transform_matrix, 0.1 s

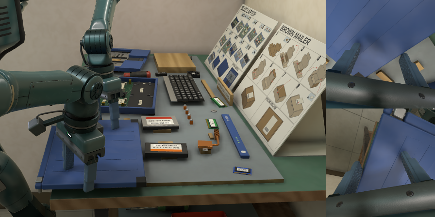R 306 -262 45, -8 14 -99, -56 81 16, 71. L 358 -7 56, 8 -5 -100, -57 82 -9, 71. Base. Camera 387 -1041 506, 11 92 -37, 99 -10 3
right matrix: -0.822 -0.564 -0.085 0.306 -0.570 0.810 0.137 -0.262 -0.008 0.161 -0.987 0.045; gripper: 0.071
left matrix: -0.818 -0.569 0.083 0.358 -0.574 0.817 -0.051 -0.007 -0.039 -0.090 -0.995 0.056; gripper: 0.071
base: 0.000 0.000 0.000

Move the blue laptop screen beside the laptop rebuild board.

right matrix: -0.812 -0.578 -0.081 0.306 -0.583 0.798 0.155 -0.257 -0.025 0.173 -0.985 0.037; gripper: 0.070
left matrix: -0.812 -0.577 0.083 0.358 -0.582 0.810 -0.071 -0.013 -0.026 -0.106 -0.994 0.047; gripper: 0.070
